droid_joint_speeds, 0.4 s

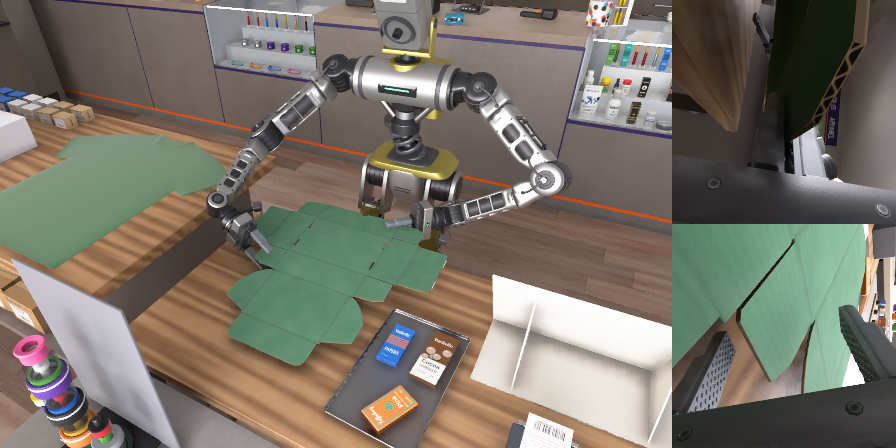R joints 51 34 -57 45 127 -67 -6, 570 -185 53, 19 86 -47, 11 46 88, 80. L joints 39 54 -114 114 -99 -54 44, 307 72 67, 67 -74 2, -3 0 100, 3. Torso joints 441. Base. Camera 1355 516 892, -70 -42 -58, -48 87 -4

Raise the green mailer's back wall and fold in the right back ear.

[0.00, 0.00, 0.00, 0.00, 0.00, 0.00, 0.00, 1.00, 0.00, 0.00, 0.00, 0.00, 0.00, 0.00, 0.00, 1.00, 0.000, 0.000, 0.000, 0.000]
